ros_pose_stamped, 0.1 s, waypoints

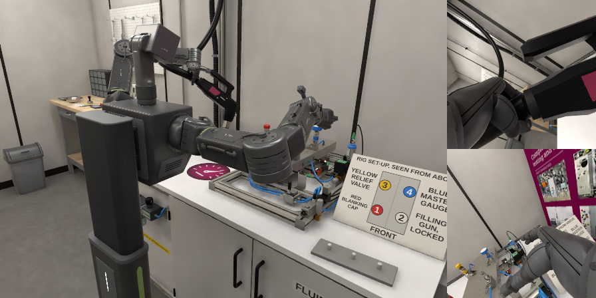R 455 -410 403, 67 61 -43, 67 -74 0, 81, tips 13 -10 103, 20 89 104, 5 90 105, -8 33 57, -18 32 51. L 583 310 463, 16 43 -89, -79 -48 -38, 10, tips 9 -16 102, 18 -42 105, 4 -34 103, -9 -39 99, -23 -49 91. Base. Camera -543 -817 650, 73 60 -33, 64 -77 0
right_pose: {position: {x: 0.4555, y: -0.4098, z: 0.4032}, orientation: {x: -0.788, y: -0.303, z: -0.500, w: 0.191}}
right_gripper: {position: 0.0806}
right_thumb: {thumb_x: 0.0127, thumb_y: -0.0103, thumb_z: 0.1033}
right_index: {index_x: 0.0196, index_y: 0.0886, index_z: 0.1044}
right_middle: {middle_x: 0.0055, middle_y: 0.0896, middle_z: 0.1052}
right_ring: {ring_x: -0.0084, ring_y: 0.0333, ring_z: 0.0568}
right_little: {little_x: -0.0176, little_y: 0.0320, little_z: 0.0515}
left_pose: {position: {x: 0.5832, y: 0.3103, z: 0.4632}, orientation: {x: -0.859, y: 0.454, z: 0.031, w: 0.235}}
left_gripper: {position: 0.0098}
left_thumb: {thumb_x: 0.0090, thumb_y: -0.0156, thumb_z: 0.1016}
left_index: {index_x: 0.0181, index_y: -0.0418, index_z: 0.1049}
left_middle: {middle_x: 0.0040, middle_y: -0.0342, middle_z: 0.1027}
left_ring: {ring_x: -0.0091, ring_y: -0.0386, ring_z: 0.0991}
left_little: {little_x: -0.0231, little_y: -0.0487, little_z: 0.0911}
base: {forward: 0.0000, left: 0.0000, turn_left: 0.000}

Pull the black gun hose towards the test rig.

right_pose: {position: {x: 0.4747, y: -0.4043, z: 0.4039}, orientation: {x: -0.790, y: -0.317, z: -0.479, w: 0.216}}
right_gripper: {position: 0.0788}
right_thumb: {thumb_x: 0.0128, thumb_y: -0.0055, thumb_z: 0.1043}
right_index: {index_x: 0.0196, index_y: 0.0840, index_z: 0.1055}
right_middle: {middle_x: 0.0054, middle_y: 0.0849, middle_z: 0.1052}
right_ring: {ring_x: -0.0084, ring_y: 0.0343, ring_z: 0.0555}
right_little: {little_x: -0.0179, little_y: 0.0324, little_z: 0.0497}
left_pose: {position: {x: 0.5780, y: 0.2583, z: 0.4880}, orientation: {x: -0.820, y: 0.522, z: -0.023, w: 0.236}}
left_gripper: {position: 0.0007}
left_thumb: {thumb_x: 0.0182, thumb_y: -0.0618, thumb_z: 0.0811}
left_index: {index_x: 0.0131, index_y: -0.0135, index_z: 0.0879}
left_middle: {middle_x: 0.0049, middle_y: -0.0250, middle_z: 0.0958}
left_ring: {ring_x: -0.0091, ring_y: -0.0384, ring_z: 0.0990}
left_little: {little_x: -0.0224, little_y: -0.0477, little_z: 0.0914}
base: {forward: 0.0001, left: -0.0001, turn_left: 0.000}
